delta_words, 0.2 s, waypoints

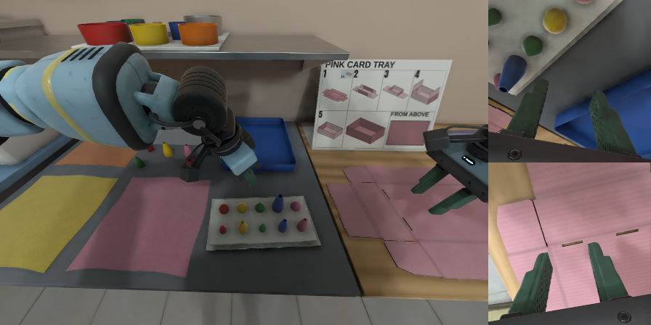R 375 282 186, -1 100 1, 2 -1 100, 38. L 5 292 260, 30 93 19, -54 0 84, 43. Base. Head 2 44. Camera 393, 0 70 72, 100 0 0

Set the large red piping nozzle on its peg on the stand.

R right 0 L left 27 up 1 away 14 ccw 8
